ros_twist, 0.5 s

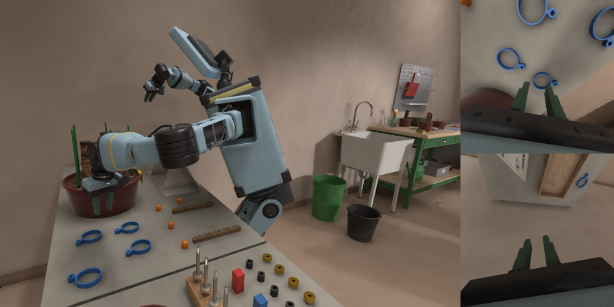R 559 -370 1206, 52 -37 -77, 58 81 1, 24. L 478 390 883, 13 -9 -99, 57 82 0, 32. Base. Camera 56 1169 1301, 0 -97 -25, -100 -1 4

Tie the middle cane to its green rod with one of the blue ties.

right_twist: {linear: {x: 0.000, y: 0.000, z: 0.000}, angular: {x: 0.00, y: 0.00, z: 0.00}}
right_gripper: {position: 0.024}
left_twist: {linear: {x: -0.002, y: -0.019, z: -0.022}, angular: {x: -0.22, y: -0.22, z: -0.66}}
left_gripper: {position: 0.032}
cmd_vel: {linear: {x: 0.000, y: 0.000}, angular: {z: 0.000}}
